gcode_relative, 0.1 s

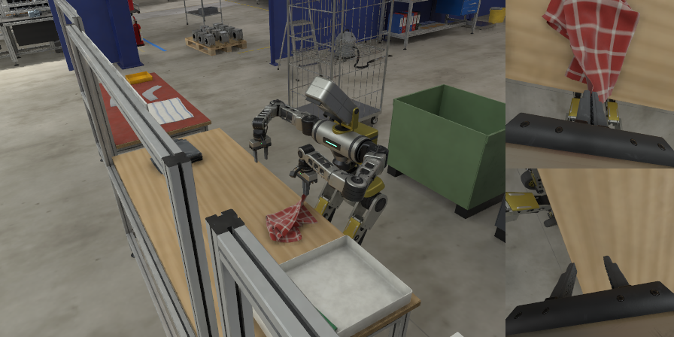R 284 -356 917, 0 0 -100, 99 -11 0, 50. L 320 62 936, 0 0 -100, -11 -99 0, 2. Base. Camera 1315 1222 1977, -45 -73 -51, -83 55 -6

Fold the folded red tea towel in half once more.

T1 G91 G1 X-0.6 Y-1.6 Z0.0
T2 G91 G1 X-0.3 Y-10.2 Z4.8 A0.0 B0.0 C0.0 S4.5
